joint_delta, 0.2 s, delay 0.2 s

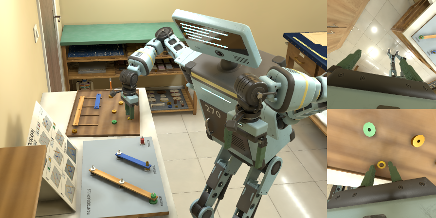R joints 84 112 -87 128 83 -66 25, 241 -513 30, 0 0 -100, -11 -99 0, 37. L joints 1 132 34 85 128 -99 18, 452 418 389, 0 0 -100, 0 -100 0, 110. Torso joints 445. Base. Camera 1245 1063 1067, -54 -70 -47, -79 61 1

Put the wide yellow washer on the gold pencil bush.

R491490486494485519507500 B500500500
